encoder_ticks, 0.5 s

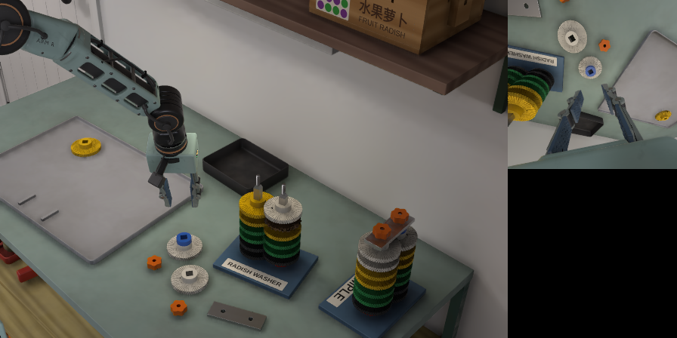R joints -14 35 -22 106 42 36 101, 572 22 154, 22 18 -96, -68 73 -2, 45. Torso joints 424. Base. Camera -165 -939 1116, 57 57 -59, 71 -70 0
1893,2444,1801,3249,2522,2462,3195,45,424,0,0,2048

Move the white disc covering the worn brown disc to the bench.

1840,2371,1682,3147,2423,2619,3409,45,424,0,0,2048
